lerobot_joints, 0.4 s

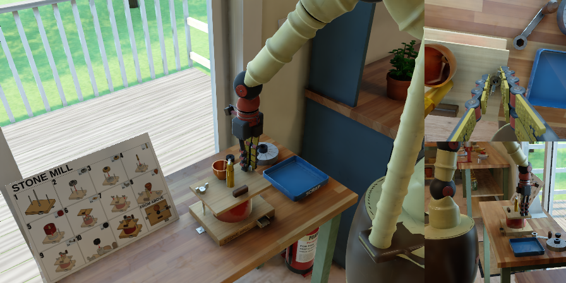R joints -46 12 34 97 0 37 -166, 398 375 152, 0 0 -100, 52 -86 0, 17. Torso joints 258. Camera -508 666 892, 81 -16 -56, -23 -97 -5
{"j1.pos": -45.5, "j2.pos": 11.8, "j3.pos": 33.7, "j4.pos": 97.0, "j5.pos": 0.2, "j6.pos": 37.3, "j7.pos": -165.6, "grip.pos": 13, "t1.pos": 257.6}

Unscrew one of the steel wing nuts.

{"j1.pos": -45.5, "j2.pos": 12.0, "j3.pos": 32.9, "j4.pos": 97.9, "j5.pos": 0.3, "j6.pos": 36.5, "j7.pos": -168.5, "grip.pos": 41, "t1.pos": 257.6}
